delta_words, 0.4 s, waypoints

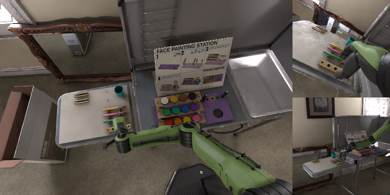R -183 878 212, -19 98 6, -17 -10 98, 54, tips 15 13 124, 23 82 125, 6 83 125, -10 40 66. Base. Camera 1691, -2 91 41, 100 2 0

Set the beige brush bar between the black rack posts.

R left 4 down 6 away 7 tipnear 1 cw 1 tipright 11 close 14t500508500i500493500m500493500r500500501 B500500500
